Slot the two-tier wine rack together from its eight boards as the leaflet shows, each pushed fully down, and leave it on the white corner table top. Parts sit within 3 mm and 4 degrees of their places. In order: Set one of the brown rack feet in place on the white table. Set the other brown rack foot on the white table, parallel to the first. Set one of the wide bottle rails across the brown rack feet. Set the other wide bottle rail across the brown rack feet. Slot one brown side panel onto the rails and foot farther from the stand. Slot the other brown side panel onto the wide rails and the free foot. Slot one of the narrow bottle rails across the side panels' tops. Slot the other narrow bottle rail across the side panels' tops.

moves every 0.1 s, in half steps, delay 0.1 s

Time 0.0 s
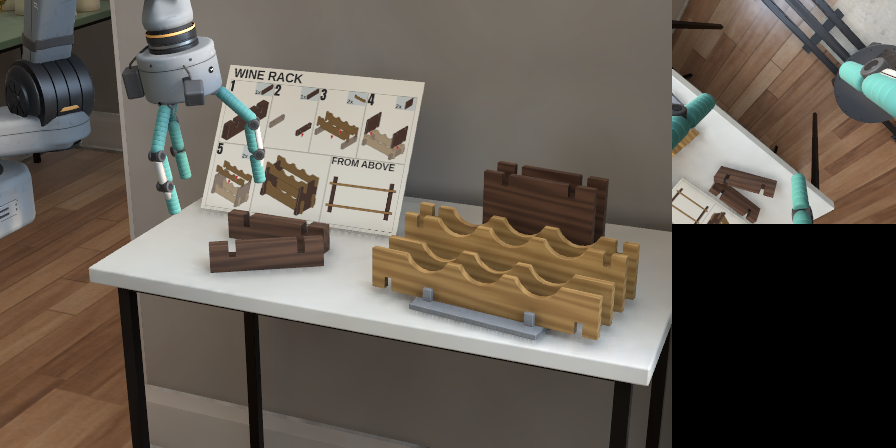C521 R453627602515599505451511413128e403534638

hold
R500494500
R500480500e500482500
R500464500e500464500
R500454500e500456500
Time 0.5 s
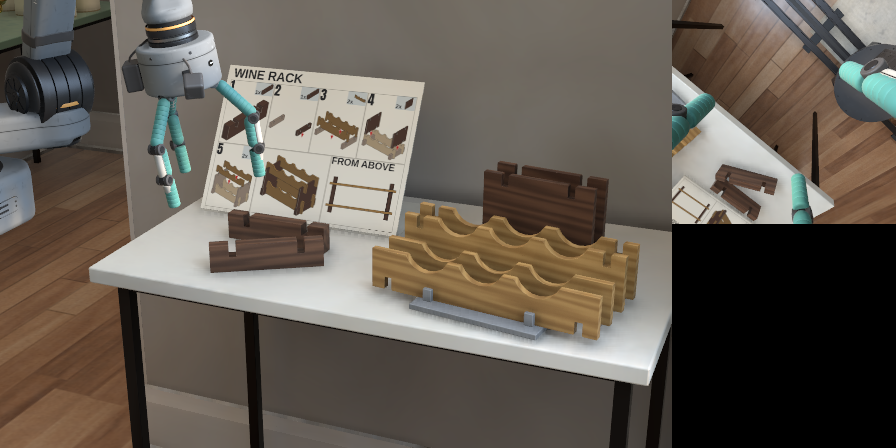C521 R454624602515599505451511413128e403533638

R500452500e498458500
R500456500e500460500
R500468500e502462498
R500486500e504474497
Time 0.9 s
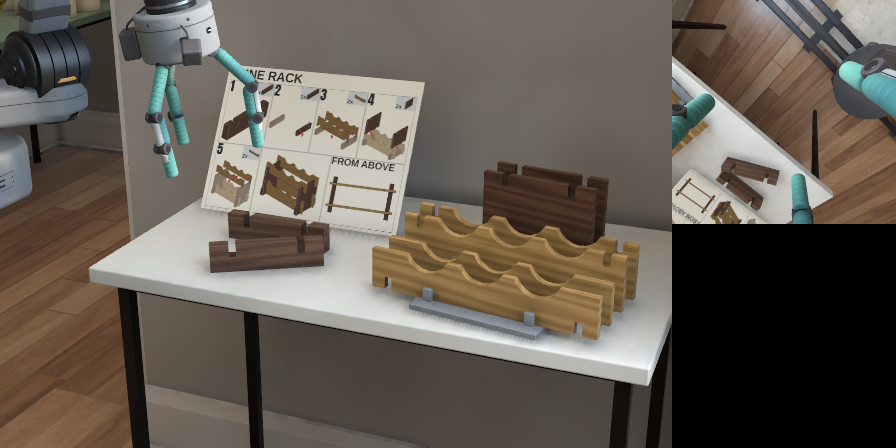C521 R454614602515599504451511413128e403523638

hold
hold
hold
hold
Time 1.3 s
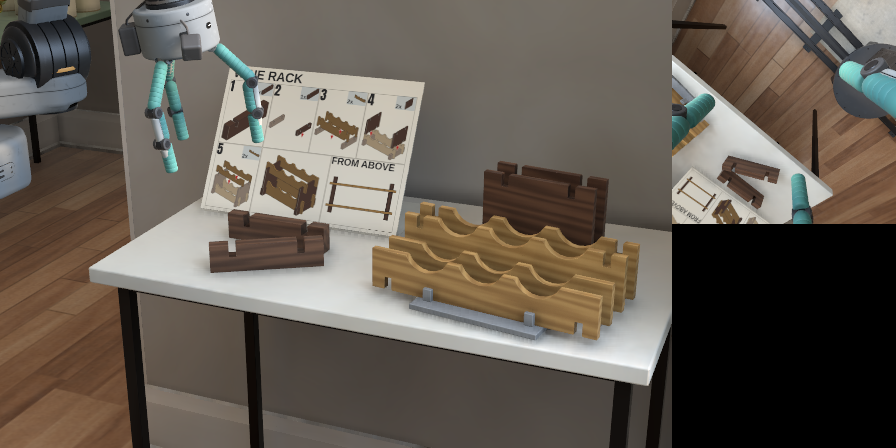C521 R453613602515599505451511413128e403520638

hold
B500494502
B500483506
B500471511
B500460516
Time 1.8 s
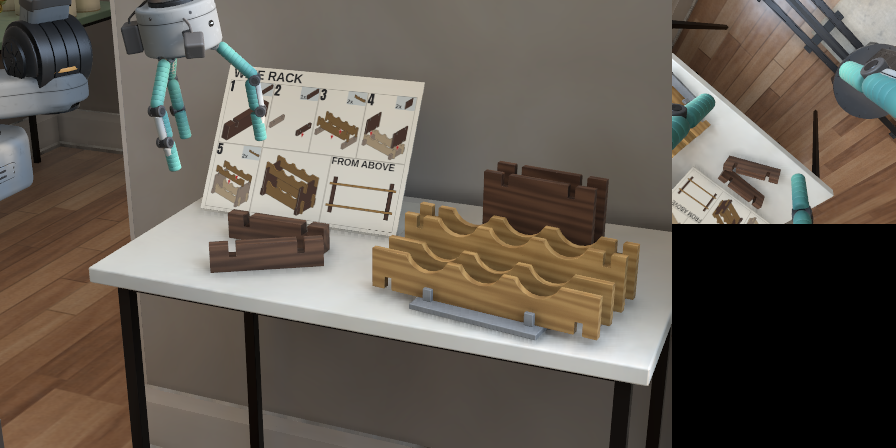C521 R456612602516599504452511413128e406520637

B499450519
B498443521
B497439523
B496438524
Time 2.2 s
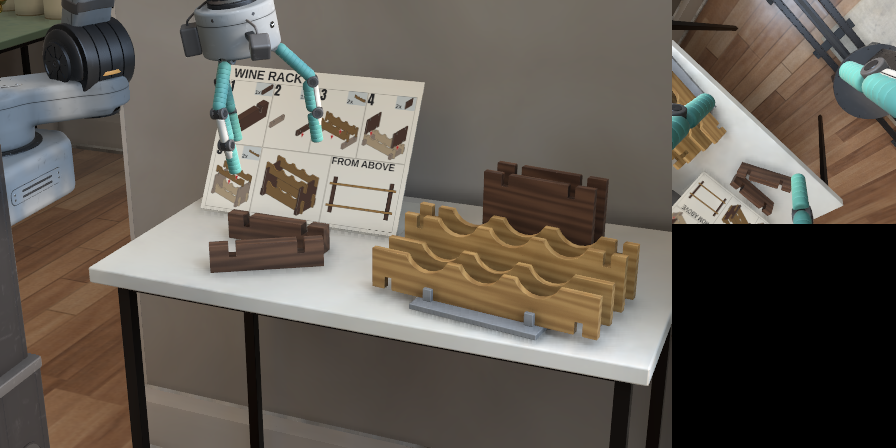C521 R476613599515599505457511410128e424520632

B495439524
B494442523
B494449520
B494458516
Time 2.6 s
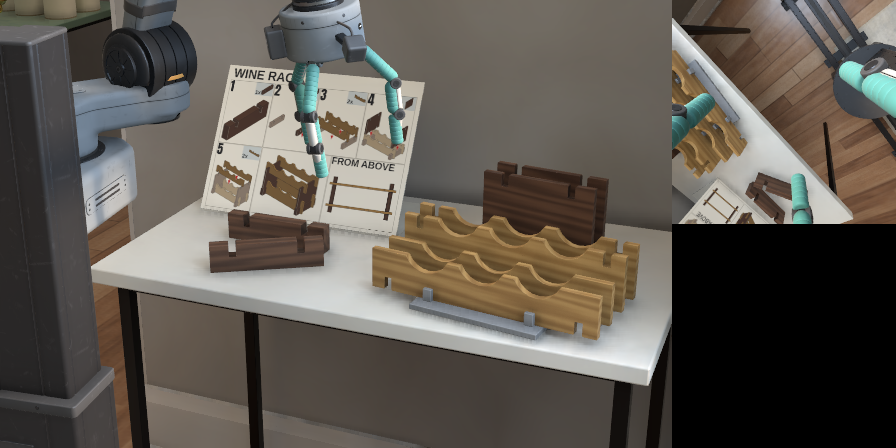C521 R502613595514599506464511408128e447520624

B495468512
B497479508
B498491504
hold
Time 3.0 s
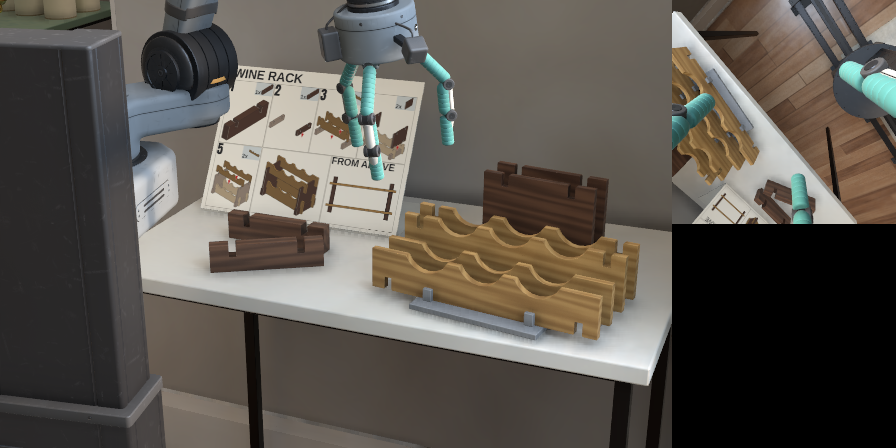C521 R516613593514599507467511406128e460520620

hold
hold
hold
hold
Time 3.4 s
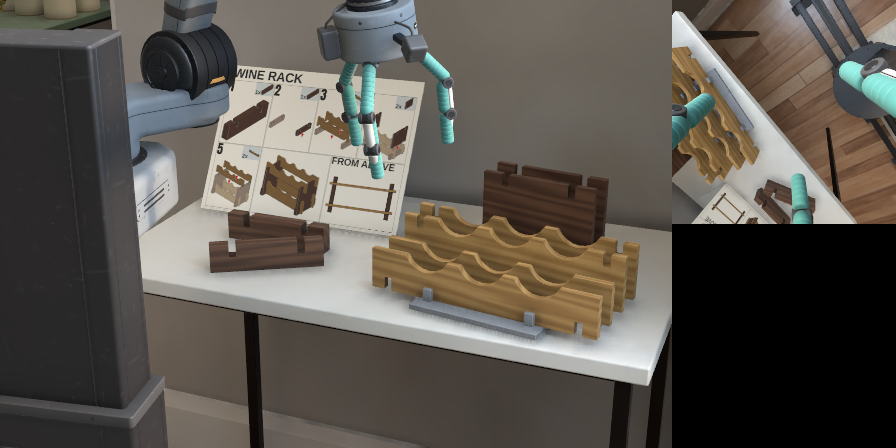C521 R516613594514599507467511406128e460520620

hold
hold
hold
hold
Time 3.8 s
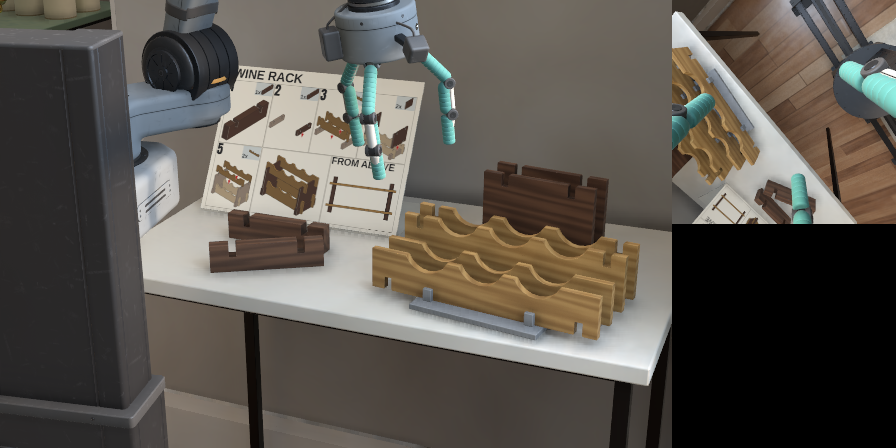C521 R516613593514599507467511406128e460520620

hold
R505500503500502498500
R513502508501504494500
R522504513503508491500
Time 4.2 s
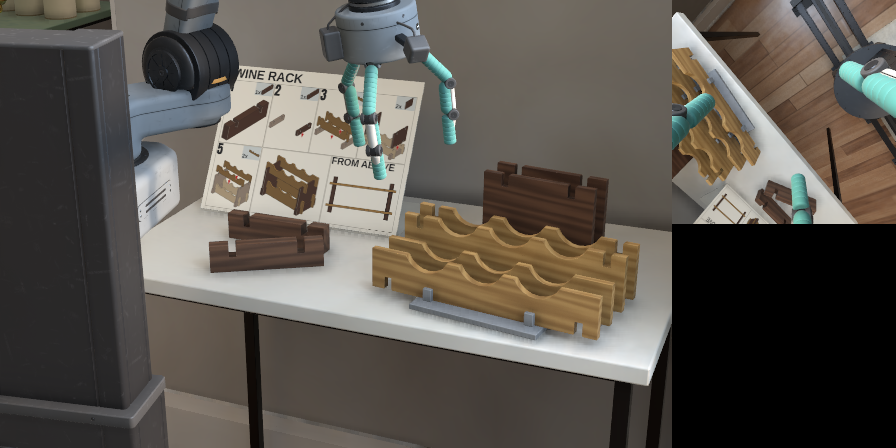C521 R517613594515599507467512406128e460520620

R531504516502512488500
R539502518503516481500
R546500522505522479500
R552500521507528477500
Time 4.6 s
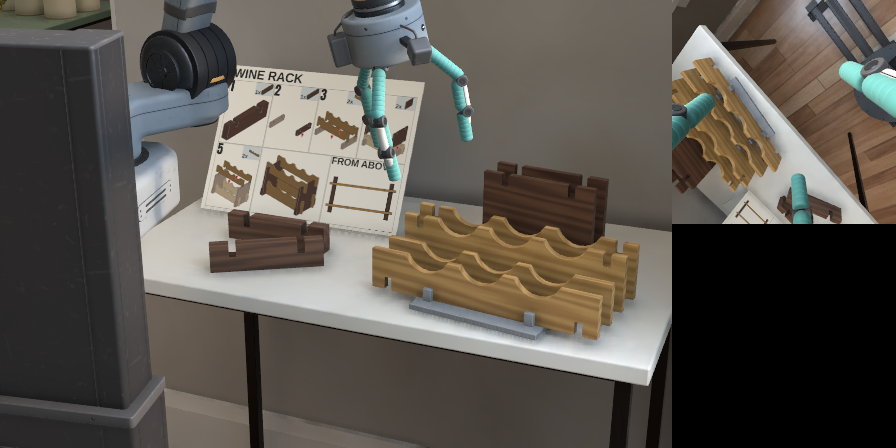C521 R523614597525597508460517410128e459520622

R556498520506532473500
R553494516506536471500e484506527
R549492515508538471500e484508527
R542498526506534471500e480504529
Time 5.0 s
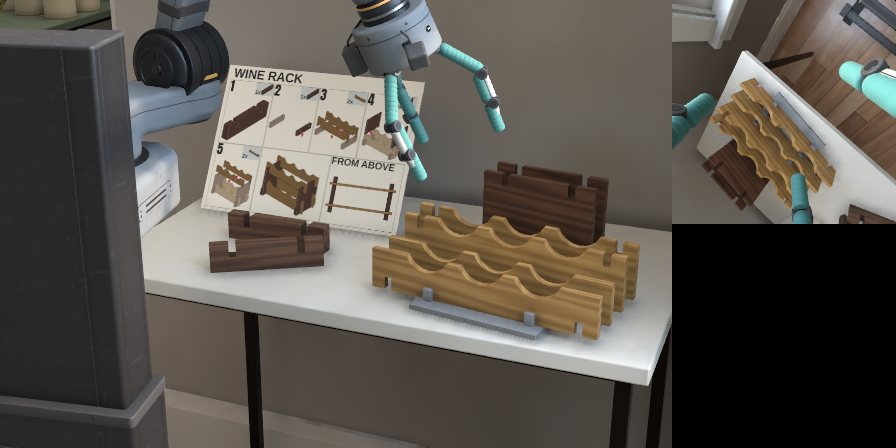C521 R535614601543590504444530423128e457521626

R534512550498518476500e483508535
R521530588488490488500e488510540
R503546629479462495500e491516546
R487558656472446500500
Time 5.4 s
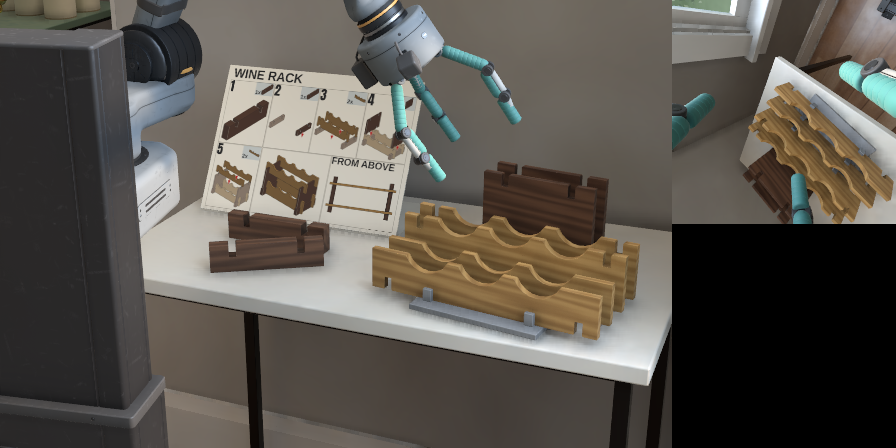C521 R542617612557582498442539429128e455523633

R467564661468440503500
R451566659466436503500
R434568653464432501500
R420564645458428500500
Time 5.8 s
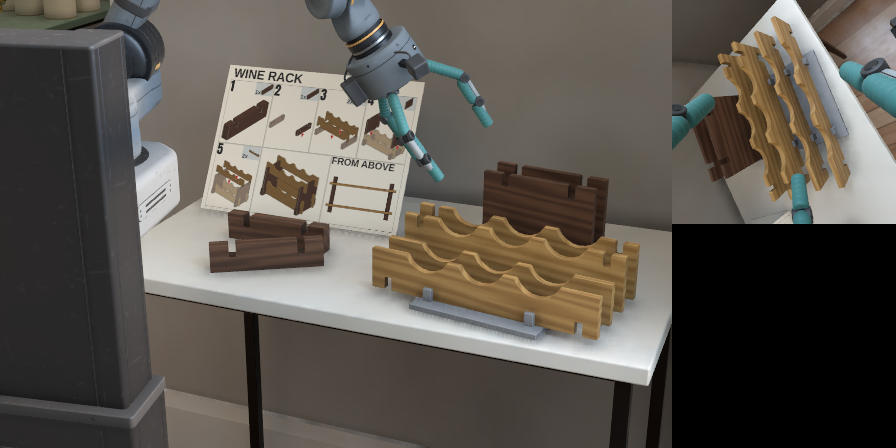C521 R536631647555583504479519404128e453528645

R409562635449422497500e464526574
R405558625445416494500
R393554611442412490500e444532571
R389546597442412488500e437530568
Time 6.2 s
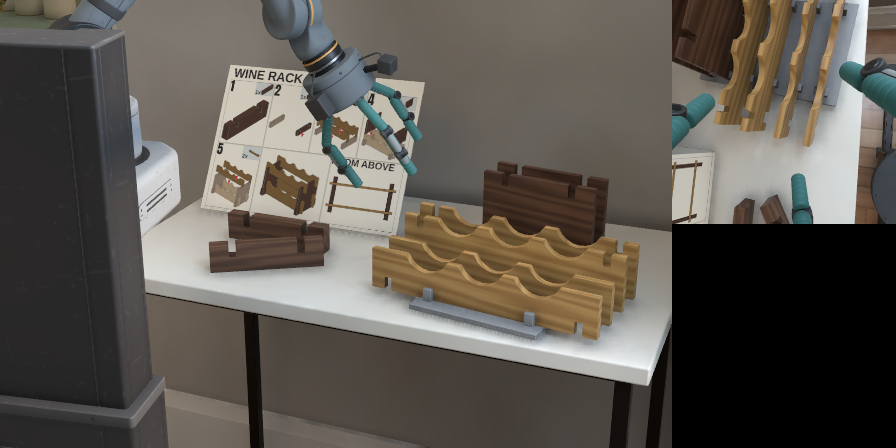C521 R517645677554584505538481409128e446534661

R389542581442418488500e428534563
R393536566444422488500e427532555
R394532552448426488500e428532547
R401526541451432485500e427530541
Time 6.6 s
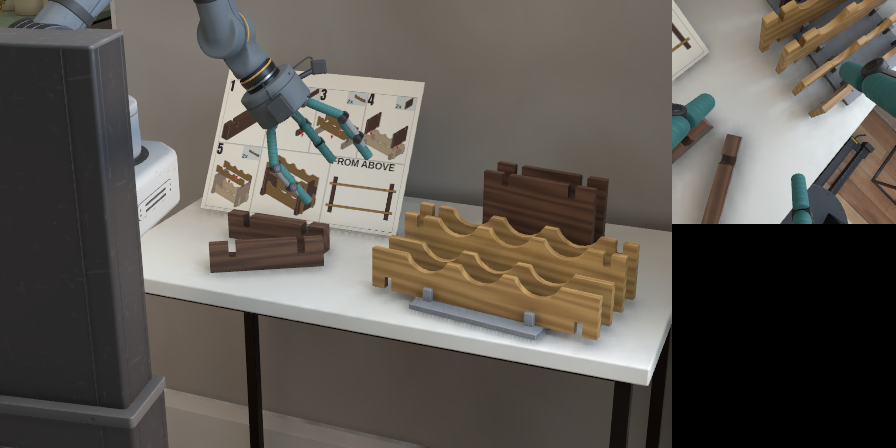C521 R493654695559581504577446466128e431541675

R412518531455440484500e428526533
R421516524457446486500e433522526
R432512516464454487500e440518517
R443510512470462488500e447518512
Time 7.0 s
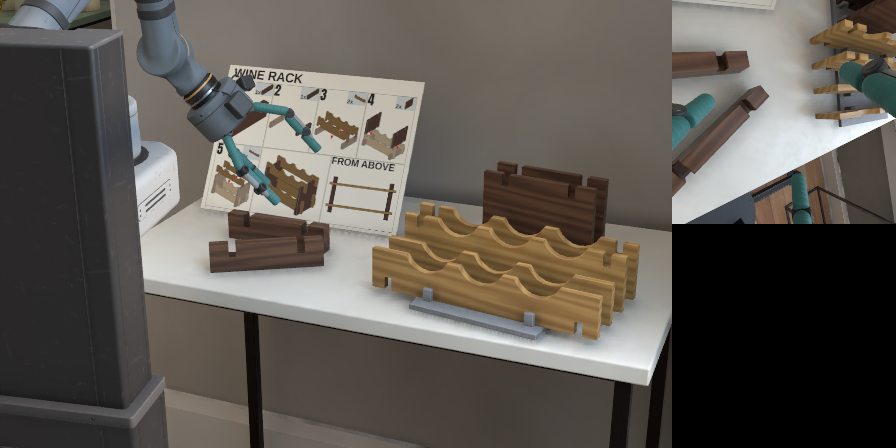C521 R473659703565575506572436526128e415547683

R455506509476470491500e459514508
R466504505483478492500e469510507
R480502503489486496500e483506507
R492502501494494499500e492504501
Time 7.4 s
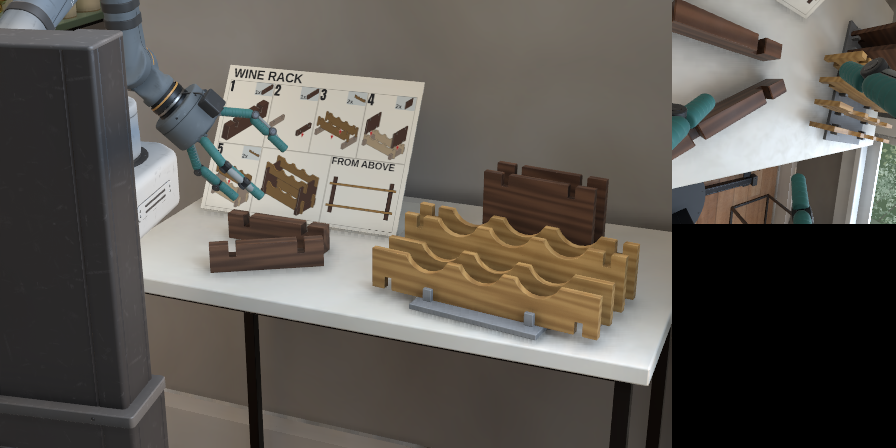C521 R462660705569571508557438554128e405550685

Re500502502
R500500500
hold
hold
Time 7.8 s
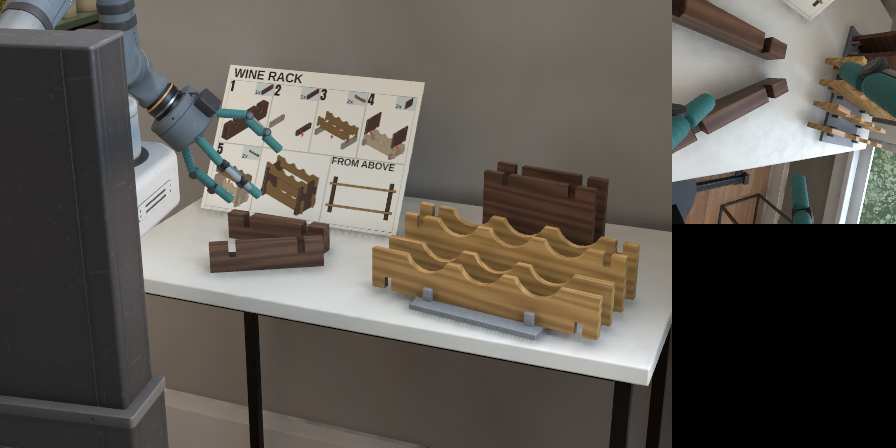C521 R461660705570571508555439557128e404550685

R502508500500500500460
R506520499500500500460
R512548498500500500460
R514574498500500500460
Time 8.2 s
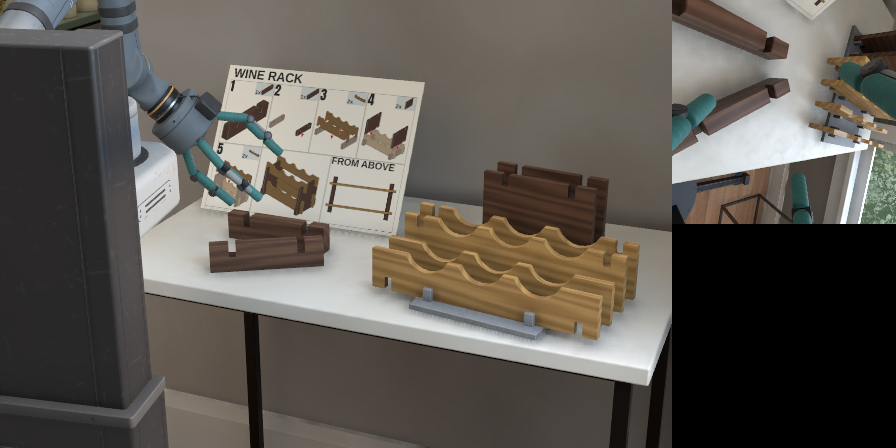C521 R462662705570571508555440557124e405552686

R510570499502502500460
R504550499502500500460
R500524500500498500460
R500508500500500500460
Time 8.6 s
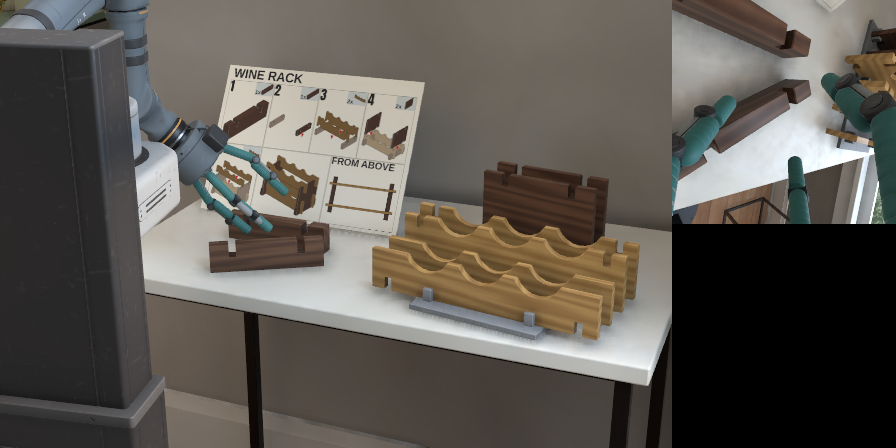C521 R464676704570571508555439557090e409565691

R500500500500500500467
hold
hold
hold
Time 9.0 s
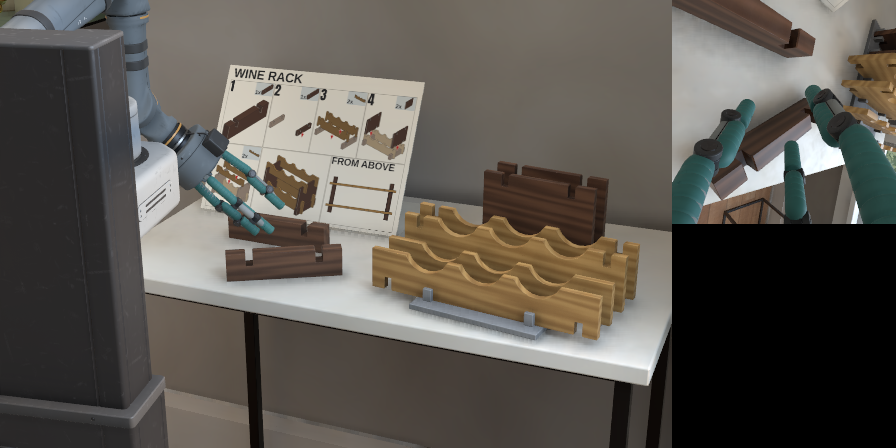C521 R464677704570571508555439557054e409566691

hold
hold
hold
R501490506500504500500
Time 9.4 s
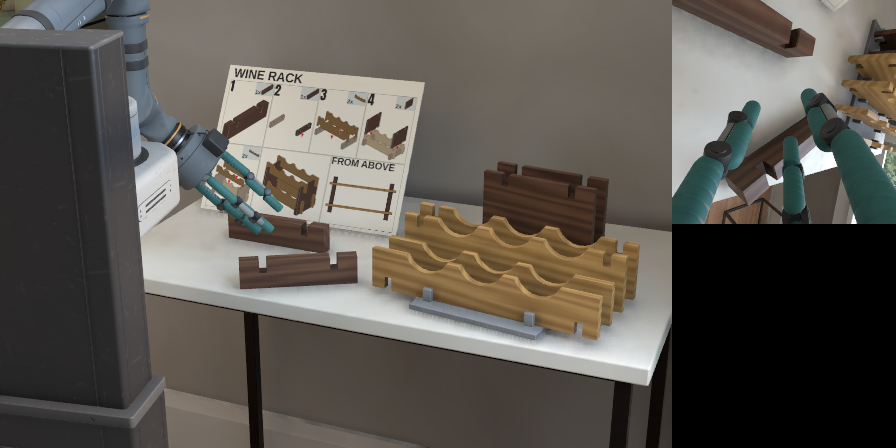C521 R464677704570571508555439557048e409566691

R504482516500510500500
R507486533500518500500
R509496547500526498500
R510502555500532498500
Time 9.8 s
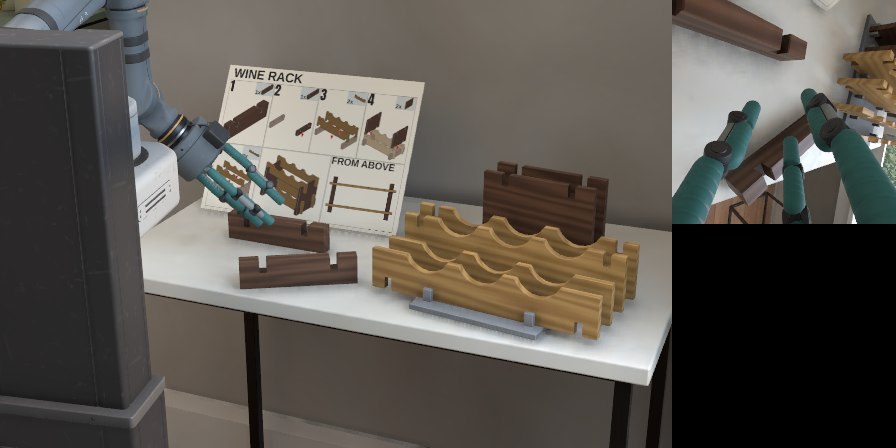C521 R465674708571571503559439552048e408564694

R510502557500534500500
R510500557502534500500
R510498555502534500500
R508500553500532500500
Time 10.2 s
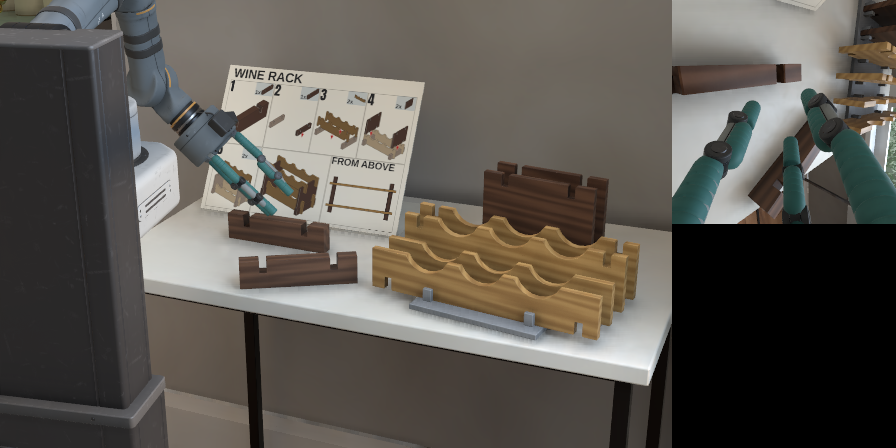C521 R467674721570570485570438536048e409570706

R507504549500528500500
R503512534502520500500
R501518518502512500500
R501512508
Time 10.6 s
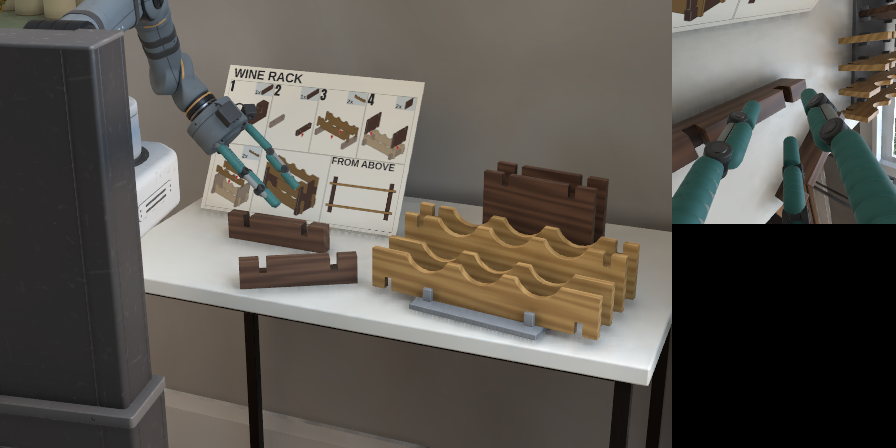C521 R469676731565570470576438521048e413581713

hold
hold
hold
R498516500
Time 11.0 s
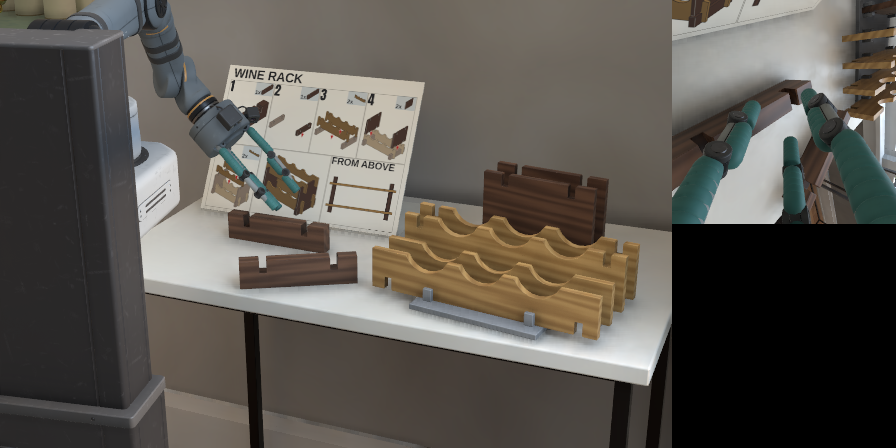C521 R469677732565570469576438519048e414583714

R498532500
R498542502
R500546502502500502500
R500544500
